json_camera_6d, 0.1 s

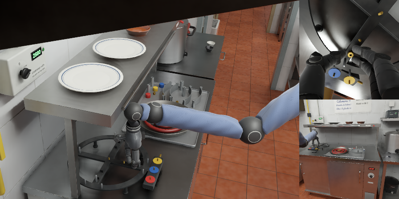R -72 275 1472, -2 86 51, -26 -50 83, 15, tips 0 -20 177, 15 17 178, -15 18 179. Base. Camera 1070, 5 -86 -51
{"arm": {"position": [-0.072, 0.275, 1.472], "rotation": [-0.966, 0.111, -0.232, -0.256, -0.502, 0.826], "gripper": 0.015, "thumb": [0.000, -0.020, 0.177], "index": [0.015, 0.017, 0.178], "middle": [-0.015, 0.018, 0.179]}, "base": [0.000, 0.000, 0.000]}

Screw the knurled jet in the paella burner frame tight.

{"arm": {"position": [-0.072, 0.275, 1.472], "rotation": [-0.966, 0.111, -0.232, -0.256, -0.502, 0.826], "gripper": 0.022, "thumb": [0.000, -0.022, 0.177], "index": [0.015, 0.021, 0.178], "middle": [-0.015, 0.023, 0.179]}, "base": [0.000, 0.000, 0.000]}
